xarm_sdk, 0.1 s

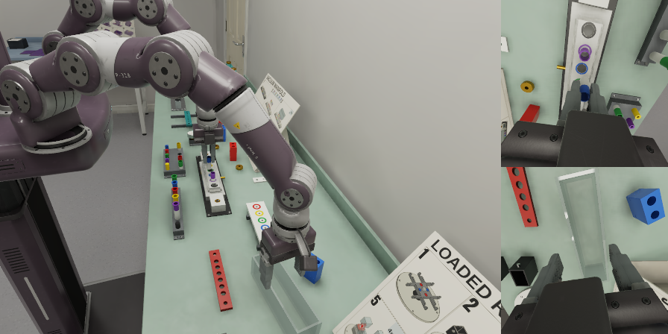R 466 -505 914, 0 0 -100, 100 9 0, 72. L 429 23 901, -1 1 -100, -99 11 1, 15. Base. Camera 241 -871 1436, 31 79 -53, 94 -34 4
right.set_servo_cartesian([466.0, -504.7, 914.2, -179.9, 0.1, 95.0])
right.set_gripper_position(647)
left.set_servo_cartesian([429.2, 22.9, 901.3, 179.6, 0.3, -96.1])
left.set_gripper_position(137)
base.move(0.0, 0.0, 0.0)

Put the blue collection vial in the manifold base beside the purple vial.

right.set_servo_cartesian([466.2, -504.6, 914.0, -179.9, 0.1, 95.0])
left.set_servo_cartesian([435.0, 11.1, 890.9, 179.6, -0.1, -95.9])
left.set_gripper_position(102)
